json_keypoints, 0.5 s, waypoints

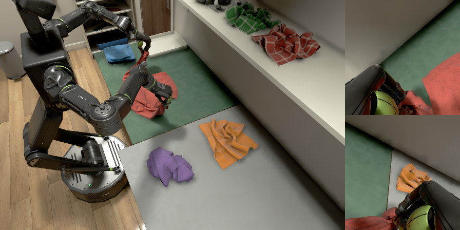R 457 -316 983, 0 1 -100, 93 -37 0, 0, tips 16 37 123, 21 51 125, 3 46 124, -13 47 122, -28 49 109. L 529 122 981, -1 1 -100, -100 3 1, 0, tips 15 -31 124, 22 -45 124, 3 -44 124, -12 -46 122, -27 -88 110. Base. Camera 151 -1047 1803, 28 59 -76, 90 -43 0
{"right": {"points": [457.2, -316.3, 1103.4, 447.5, -312.0, 983.4, 466.0, -319.4, 983.3], "thumb": [15.8, 37.4, 122.8], "index": [20.5, 51.4, 125.1], "middle": [2.7, 45.5, 124.5], "ring": [-12.7, 47.0, 121.7], "little": [-28.0, 49.3, 109.4]}, "left": {"points": [529.4, 121.4, 1100.7, 518.7, 122.5, 980.8, 538.7, 121.8, 980.7], "thumb": [15.5, -30.8, 123.5], "index": [21.5, -45.2, 123.9], "middle": [3.5, -43.6, 123.8], "ring": [-12.4, -46.2, 121.8], "little": [-27.3, -87.7, 109.7]}, "base": [0.0, 0.0, 0.000]}

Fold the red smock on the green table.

{"right": {"points": [472.2, -290.9, 1110.5, 462.9, -287.4, 990.5, 481.9, -293.6, 990.5], "thumb": [17.9, 58.4, 113.9], "index": [19.7, 38.7, 119.5], "middle": [4.4, 39.9, 121.3], "ring": [-12.7, 46.9, 121.7], "little": [-27.7, 49.9, 109.4]}, "left": {"points": [557.5, 69.8, 1062.0, 547.2, 71.9, 942.1, 566.8, 68.1, 942.0], "thumb": [17.2, -52.2, 116.2], "index": [19.2, -33.8, 118.5], "middle": [4.4, -40.0, 121.8], "ring": [-12.5, -46.6, 121.9], "little": [-27.1, -88.9, 109.7]}, "base": [-0.2, -0.1, 0.000]}
